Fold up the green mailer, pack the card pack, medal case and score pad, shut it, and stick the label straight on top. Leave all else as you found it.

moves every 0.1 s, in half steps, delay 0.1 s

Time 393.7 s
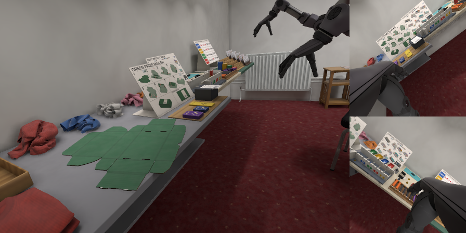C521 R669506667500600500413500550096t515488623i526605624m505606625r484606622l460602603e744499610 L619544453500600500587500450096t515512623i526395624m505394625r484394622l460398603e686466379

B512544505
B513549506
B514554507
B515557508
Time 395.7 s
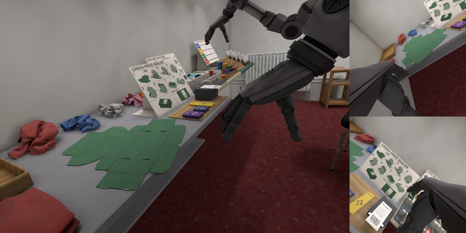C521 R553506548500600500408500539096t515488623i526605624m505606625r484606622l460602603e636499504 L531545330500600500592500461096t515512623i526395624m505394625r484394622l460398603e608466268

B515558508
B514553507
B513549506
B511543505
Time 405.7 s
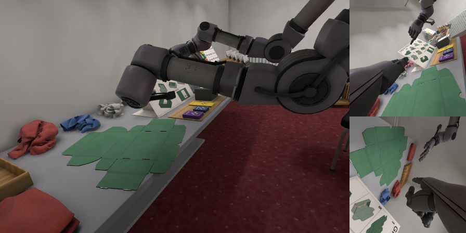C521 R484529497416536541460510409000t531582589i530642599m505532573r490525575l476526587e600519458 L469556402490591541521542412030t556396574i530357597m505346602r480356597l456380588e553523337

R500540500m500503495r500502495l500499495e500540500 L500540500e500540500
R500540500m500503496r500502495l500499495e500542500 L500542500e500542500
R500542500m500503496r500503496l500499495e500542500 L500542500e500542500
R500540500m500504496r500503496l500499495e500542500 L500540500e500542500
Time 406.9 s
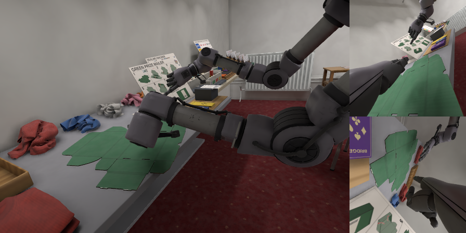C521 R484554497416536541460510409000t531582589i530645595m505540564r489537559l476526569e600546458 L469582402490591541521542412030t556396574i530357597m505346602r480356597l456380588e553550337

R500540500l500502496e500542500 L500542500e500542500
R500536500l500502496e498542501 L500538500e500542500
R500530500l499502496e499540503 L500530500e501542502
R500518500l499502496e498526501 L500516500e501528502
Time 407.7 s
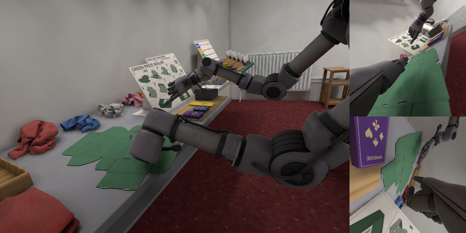C521 R484563497416536541460510409000t531582589i530645595m505540564r489538558l474533558e599555458 L469590402490591541521542412030t556396574i530357597m505346602r480356597l456379587e553560337

Rl499503497
Rl499503497 L497510499500498500500l500500499
L486542493500490500500
L480570489500484500500
L486564493l500500499
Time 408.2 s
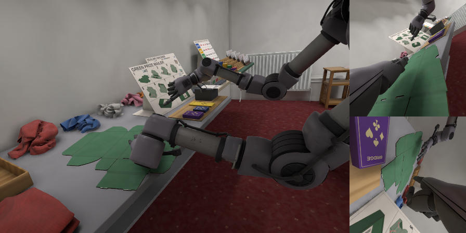C521 R484563497416536541460510409000t531582589i530645595m505540564r489538558l473536555e600556458 L466598401488591541527542413030t556396574i530357597m505346602r480356597l456381589e553560336

L495548498
L498536501l499497496
L500532500l499496495
L504526498l499497496
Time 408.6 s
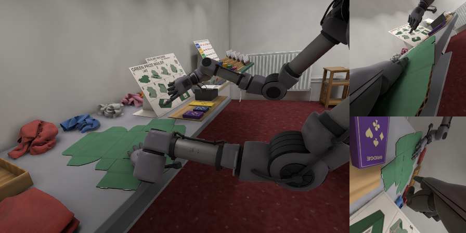C521 R484563497416536541460510409000t531582589i530645595m505540564r489538558l473536555e600555458 L465605401486590542527544414031t556396574i530356596m505345601r480355597l456379587e552560335

Lt501500500i500501500r500501502
Ll500499497
Lt499500500i500502502m500502501
L503520497t499500500i500501502l500499497
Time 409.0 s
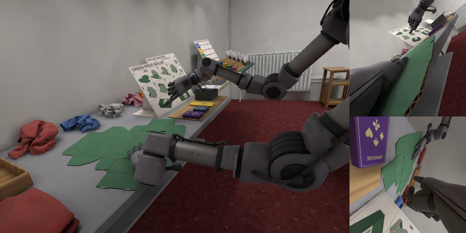C521 R484563497416536541460510409000t531582589i530645595m505540564r489538558l473536555e600556458 L465605401486589542527545415030t556396574i530356595m505345600r480354597l456378586e552560335

L503522497i500500501m500502502r500501501l500499497
L505526491t499500501i500502503l500499497
L504526470494506496500m500501501l500499497
L501526445494512496500i500502502m500502503r500502502l500499496
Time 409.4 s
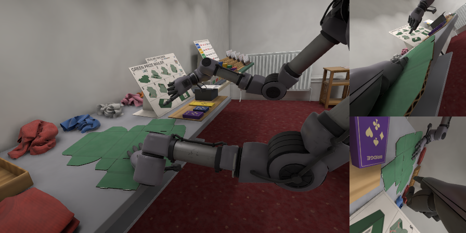C521 R484563498416536541460510409000t531582589i530645595m505540564r489538558l473536555e600556458 L465605400487590542525544414031t555396574i530355595m505345600r480354596l456377585e551560334

L501526423495516498500t499500501r500503503l500499495
L506526416495520498500i500503503l500499496
L515526425495522498500i499504504m500504504r500503504l500501502
L522526436497522499500i499504505l500501503
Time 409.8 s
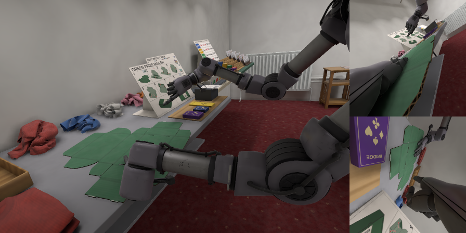C521 R483563498416536541460510409000t531582589i530645595m505540564r489538558l473536555e600556458 L464605386493590543513544411030t553395575i530355595m505345600r480354596l455377583e546559325

L529526448497522499500t502501501m500504505r500504505
L534526454495522498500m500504505l500501502
L534526463495520498500i499505505m500505505
L529526467496518500500t506502500i499505505l500499500
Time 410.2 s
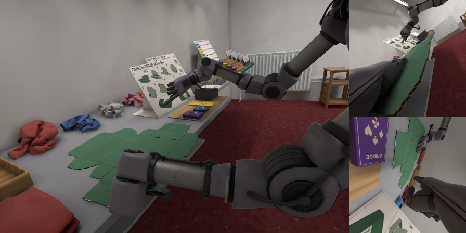C521 R483563498416536541460510409000t531582589i530645595m505540564r489538558l473536555e600556458 L468605380499590544503544410029t551395575i530356596m505346601r480354596l456378585e544558319

L523526474t503501500i499505505m500505505l500501501
L519526483494506501500t503501500m500505506l500501501
Lt504502500i499505506l500500499
Lt505502500l500501501
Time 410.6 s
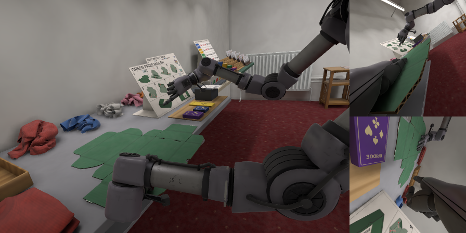C521 R483563498416536541460510409000t531582589i530645595m505540564r489538558l473536555e600556458 L469605378501589545499545411029t551395575i530356596m505346601r480354597l456377584e543558318

hold
L519526485494506501500t509503500
L523526479494510501500t510503499i499506506m500506506
L525526478494510501500m500506507
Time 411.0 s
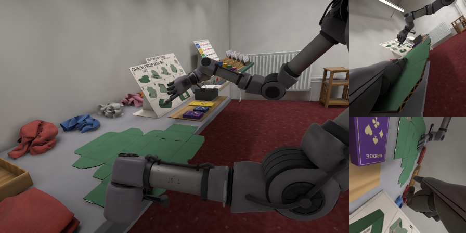C521 R483563498416536541460510409000t531582589i530645595m505540564r489538558l473536555e600556458 L470605377502589545496545411029t554395574i530356596m505346601r480354597l456378585e542557318

L523526479494510501500i499506507r500504504
Lt508504500
Lr501505504
hold
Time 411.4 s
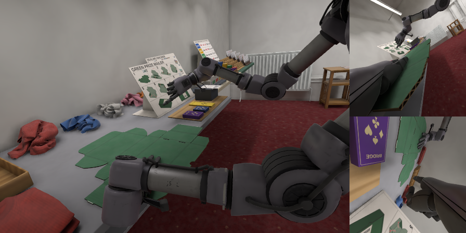C521 R483563498416536541460510409000t531582589i530645595m505540564r489538558l473536555e600556458 L471605376503589545493545411030t556396574i530356597m505346602r480355597l456378585e542557317

Lt508504500
R500508489504498498500 L516522491t509504500m500505506r500503503
R481530462512494497500 L516508491t509504500r500502503
R459554437520492495500 L516492491m500504505
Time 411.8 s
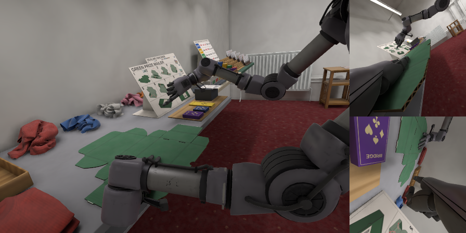C521 R480567493415535540463516409000t531582589i530645595m505540564r489538558l473536555e597556456 L472605375504590544494545411033t564400574i530357598m505347603r480356598l456378585e542557316

R447572432518494496500 L512478492t503501500m500505505r500502503
R447568445513496499500 L513472494495500502500t496498500
R467540471 L538480487496488502500t493496500i500500499m500499499r500499499
L573494476500478500500t491496500i501496495m500496495r500498498
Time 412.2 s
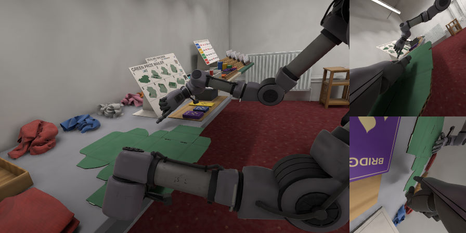C521 R470577484414532541465523409000t531582589i530645595m505540564r489538558l473536555e589556445 L477600373500591542498542409027t561398574i530362602m505349606r480357599l456378586e549562313

R506504499 L597504467500472500500i501495494m500496495
L596504466500472500500m500500499
L593500467502470499500m500501500
L580504473503474501500m500497496
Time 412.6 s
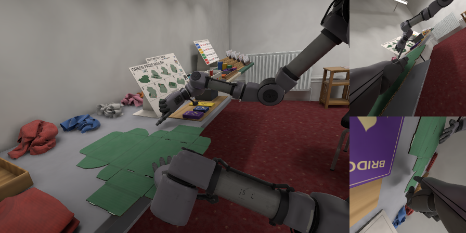C521 R471578484415532541465523409000t531582589i530645595m505540564r489538558l473536555e589556445 L495600366493591541515542411027t556396574i530357597m505351608r480356598l456378586e576573301

L546516486506484508500m500495494
L513528499509494516500
L491532504513500518500
L487530506513502518500m500497496
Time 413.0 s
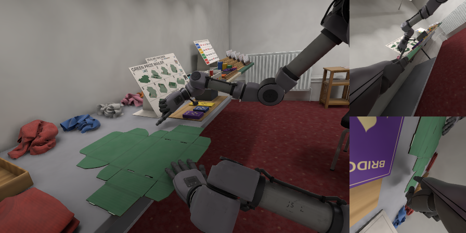C521 R471577484415532541465523409000t531582589i530645595m505540564r489538558l473536555e589556445 L499605365480586547516550415028t556396574i530357597m505349605r480356598l456378586e587574297

L491532504511500519500m500501500
L492534506511500519500m500498496
L492534506511500519500m500497496
L491528504510500517500m500496494
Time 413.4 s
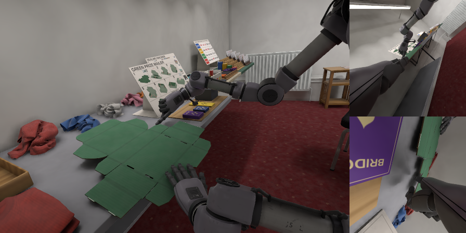C521 R472578484415532541465523409000t531582589i530645595m505540564r489538558l473536555e589556445 L497611367470579553509558419028t556396574i530357597m505349605r480356598l456378586e587574296

L494518501m500497495
Lm500502500
L500502500500500500500m500498496
Li500500501m500499496
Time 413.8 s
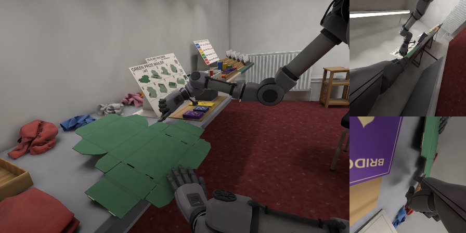C521 R471578484415532541465523409000t531582589i530645595m505540564r489538558l473536555e589556445 L496613367466576556506561421029t556396574i530357596m505347602r480356598l456378586e586574295

Lm500499497
Lm500501501
Li500501500m500502504
R501500502 L500502504i500501500
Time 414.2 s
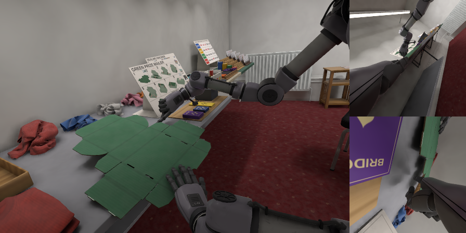C521 R471578484415532541465523409000t531582589i530645595m505540564r489538558l473536555e589556445 L496613367466576556506561421030t556396574i530356596m505347601r480355598l456378586e586574295

Lm500501502
R501500502 Li500501501
Lm500500501
hold
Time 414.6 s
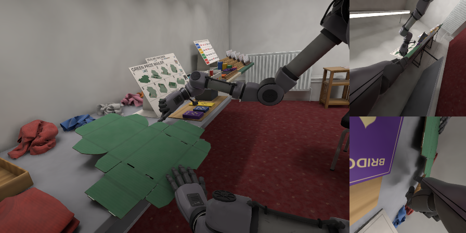C521 R472578484415532541465523409000t531582589i530645595m505540564r489538558l473536555e589556445 L496613367466576556506561421030t556396574i530357596m505346602r480355598l456378586e586574296

hold
R483504486499500503500 Li500501502m500502502
R458508464498500505500 Lm500503503
R444512453 L500500500i500501501m500502502
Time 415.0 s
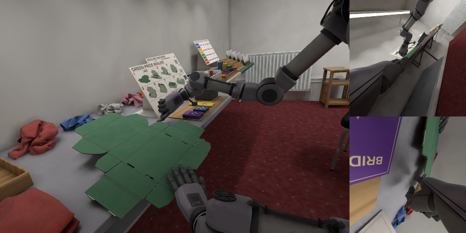C521 R468578481414531541465522409000t531582589i530645595m505540564r489538558l473536555e586555443 L496613368466576556507561421029t556396574i530357597m505347603r480355598l456378586e586574296

R447512460499500503500 Lm500499498
R452512467499500503500 Li500500499m500499499
R456510469497500503500 Lm500500499
R464508474 L502492499496500495500
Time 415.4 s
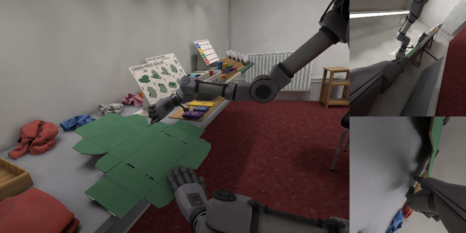C521 R456581472413529540464520409000t531582589i530645595m505540564r489538558l473536555e577549439 L496613367466576555507561421030t556396574i530357596m505346601r480355598l456378586e586574296

L505478496492500488500i500501502
L508468494491500484500
Ri500500499 L511466495490500483500i500500501
Ri500503495 L510464493487500482500
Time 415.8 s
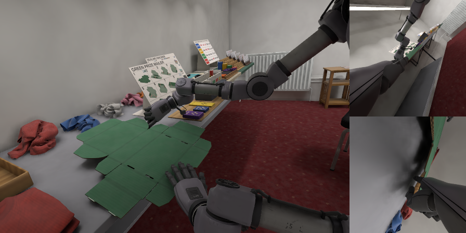C521 R455581471413529540464520409000t531582589i530645596m505540564r489538558l473536555e575548438 L498608366474582551512555417029t556396574i530357598m505347601r480356598l456378586e587574296

Ri501505493 L508466494488500483500
Ri501505493 L489466509488506483500
Ri501505493 L460470533487514486500i500500499
R496498502i501504493 L434470549486520489500
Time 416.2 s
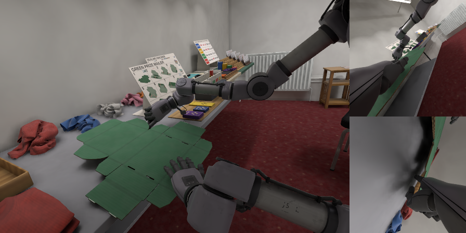C521 R455582471413530540465520409000t531582589i531649589m505540564r489538558l473536555e575548438 L496601368486589544514546412029t556396574i530357597m505347601r480356598l456378586e580574302

Ri500502496 L427470552486522489500i500500499
Ri500501498 L428478550489518490500
Ri500499501 L431494546493510494500
Ri500500501 L449512534
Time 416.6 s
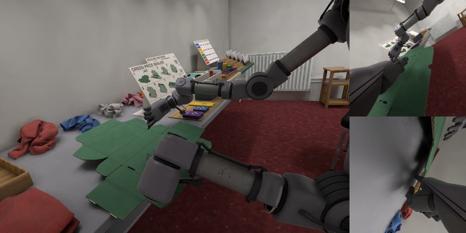C521 R454581471413529540464520409000t531582589i531649590m505540564r489538558l473536555e575547438 L481597378498593538506538408029t556396574i530357596m505347601r480356598l456378586e558567317

L477524517
Ri500500499 L496532502
Ri500497504 L503534497
Ri499493509 L501534497m500501502
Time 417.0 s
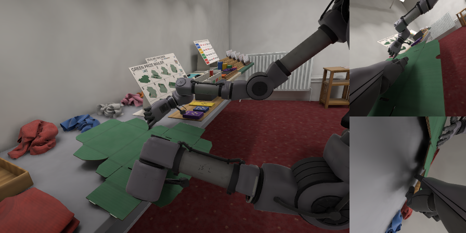C521 R455581471413529540465520409000t531582589i531647592m505540564r489538558l473536555e575547438 L478603381497592539505539408030t556396574i530357596m505345599r480353595l456378585e555565320

Ri498488513 L501538497m500501502
Ri498487513 L504534498m500503504
Li500501502m500503504r500504505
Ri500501500 Lm500504505r501505506
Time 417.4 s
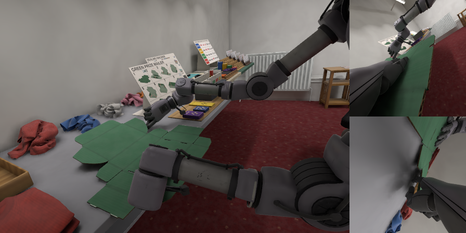C521 R454581471413529540465520409000t531582589i529634606m505540564r489538558l473536555e575547438 L477605381496591541505541409032t556396574i531354593m505343598r480352594l455377584e555565319

Ri501509491 Li500502504
Ri502513485 Lt499500501i499504506m500505506r501506507l501502503
R500498496490504498500i502512485 L496522502490502498500i499504505m500506507r501507508
R500496485479512496500i502511484 L481522511490504498500t499500501m500506507r501507508l501503504
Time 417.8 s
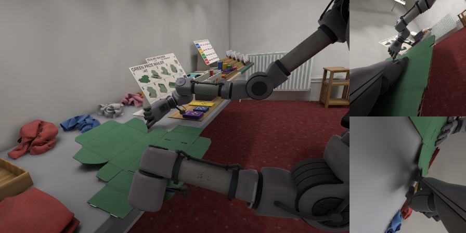C521 R454581472414530540464519409000t531582589i531645594m505540564r489538558l473536555e575547438 L477605381497591542505542409032t557396574i531354594m505344599r480353595l456377584e554565319

R495492480472516495500i501507490 L464522518489504496500m500506507r501507508
R493490479469518494500i500502497 L456522524488504497500i500504504m500506508
R499484483475512498500i500497505 L467522519i499504505m500506508r501507507
R510476483484502503500i499491511 L489524509t495499501i499505506m500506507l500501501
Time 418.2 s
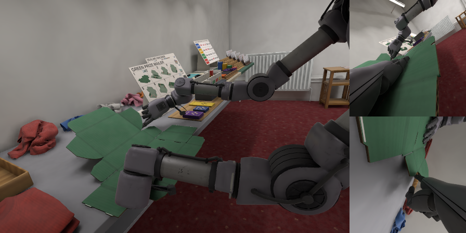C521 R453579469419540543454503411000t531582589i531647593m505540564r489538558l473536555e575548435 L469605385498590543501543410032t559397574i530356595m505345601r480355597l456379586e545558323

R523472483488494508500i499489513 Li499505506m500506507
R528468483490492511500i499491509 Lt494498501i499506506m500506507r501506507
R529466482493492510500i500499500 Lm500505506r501506507
R532468479497492503500i501506493 Lm500506506
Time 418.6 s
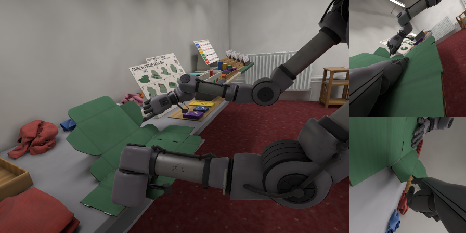C521 R459572464415537537458496409000t531582589i529632608m505540564r489538558l473536555e581554434 L468605386498590543502543410030t556396575i530356596m505346602r480355598l456379586e544557324

R536472477499492498500i501507492 Lm500505505
R539476474500492496500i501511488 Lt498499500r501506506
R542480470501494493500i502514486 Ll500500499
R544484467503496492500 Lm500507506
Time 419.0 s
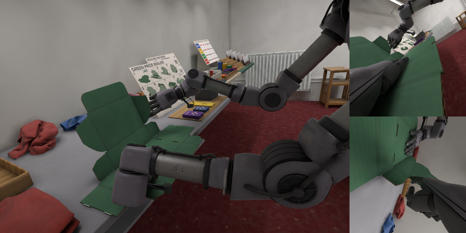C521 R466567461414538535462499407000t531582589i529635605m505540564r489538558l473536555e586559431 L468605386498590543502543410030t556396575i530356596m505346601r480355598l456379586e544557324

R544490465504498489500i502513485 Lt497499500i499506506
R546494462507500486500 Ll500501501
R546502466511500486500i501505493 L510524498486502498500i499506507m500507507l500500501
R544506471515498489500i501505493 Lt497499500m500507507l500499500
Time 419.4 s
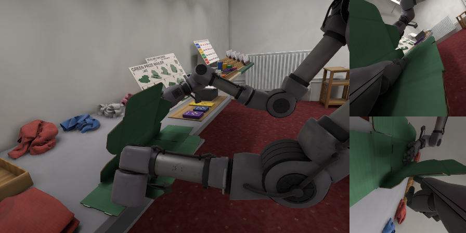C521 R476565453418543537463509407000t531582589i530644596m505540564r489538558l473536555e590563423 L468605386498590543502543410030t555396575i530356596m505346601r480355597l456378585e544557324

R537510475516496491500
R533514476515496493500i501505493
R508524490518490492500i501504493
R474538505522482490500i501504493 L510524498i499507508m500508509
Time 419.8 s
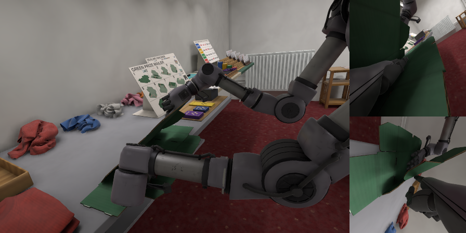C521 R480568449418542538467520408000t531582589i531649590m505540564r489538558l473536555e592564416 L468605386498590543502543410029t554395575i530356596m505346600r480355597l456378585e544557324

R468540512518482492500i501503494 Lt499500500
R493538503511490495500i500503494 Lt499500500m500507508r501506507l500499499
R515538495i500502497 Lt501500500i499507507m500507508l500499499
R521536493i500501499 Lt500499500i499506507m500508508l499498497
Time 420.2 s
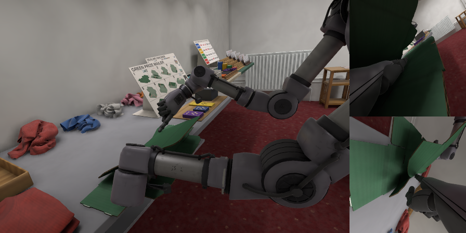C521 R475572450416543534475524406000t531582589i531650587m505540564r489538558l473536555e589562420 L468605386498590543501543410029t553395574i530356596m505346601r480355597l456379587e544557324

R517532494i500499501 Lt501500500i499507507m500507508
Ri499496505 Lt501501500
Ri499493510 Lt502501500i499508508m500508509l500498497
Ri498487515 Lt503501500l499498496
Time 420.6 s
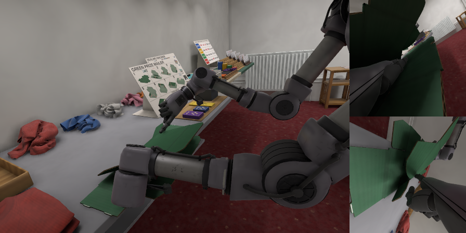C521 R476572450416543533475522406000t531582589i531648590m505540564r489538558l473536555e589563420 L468605386498590544502544410029t553395574i530356596m505346601r480355597l456380587e544557324

Ri498487515 Lt502501500i499508508l499497496
R498524501516494497500i498487515 Lt503501500
R478522499518486496500i498486514 Lt503501500r501506506
R475520498519484498500 Li499509509l499497496
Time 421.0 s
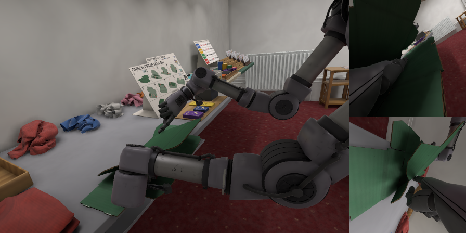C521 R472574449415544528481524405000t531582589i529632608m505540564r489538558l473536555e587561422 L468605386498590543502543410030t555396574i530356596m505346601r480355597l456379586e544557324

Ri500502497 Lt504501500m500509509r501506507
R504510498i501509491 Ll500498497
Ri502513488 Lt504502500i499509509l499497496
Ri502514486 Lt501501500m500509510r501505505
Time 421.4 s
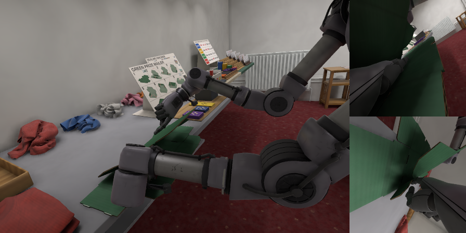C521 R471574449414542528483528406000t531582589i529634606m505540564r489538558l473536555e585560423 L468605386498590543502543410030t556396574i530357596m505346601r480355598l456379586e544557324

R508510494i502514486 Lt502501500i499509510r501505506
Ri502513485 Lr501505505l499496496
Ri502513485 Lt501501500
Ri502513485 Lr501507507
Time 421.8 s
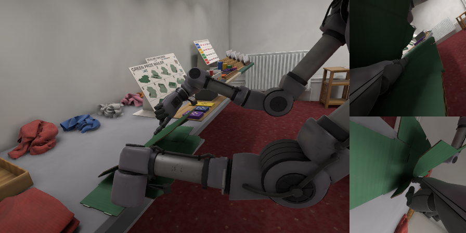C521 R470574449414541529482528406000t531582589i530637603m505540564r489538558l473536555e585559422 L468605386498590544502544410030t556397574i530357597m505346602r480356598l456379587e544557324

Ri502513485 Li499508508m500509509r501506506
Ri502512485 Lt500500501i499508508m500509509r501505505l499496495
Ri501510488 Lt501500500r501505504l499496495
Ri501509488 Li499508508m500508507r501505504
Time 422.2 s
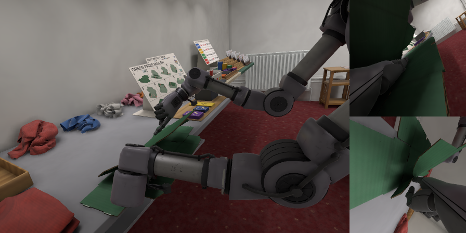C521 R470573449414541529481528406000t531582589i530639602m505540564r489538558l473536555e585560422 L468605386498590544502544410030t557397574i530357597m505347602r480356599l456380588e544557324

Ri501508490 Lr501504503
Ri501509489 Lt502501500r500503502
Ri501511486 Lt503501500m500509508r500502501l499496494
Ri502512484 Lm500508508r500501500
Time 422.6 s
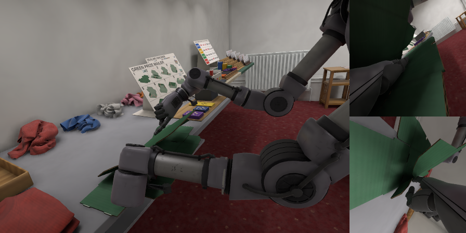C521 R470573449414541529482528406000t531582589i530638602m505540564r489538558l473536555e585560422 L468605386498590544502544410030t557397574i530357597m505347602r480356598l456380587e544557324

Lr500501499l499495493
Lt500499500m500507508r500500498l499494493
Lm500508509r500499497l499494493
Lt498500500m500510510r500501499
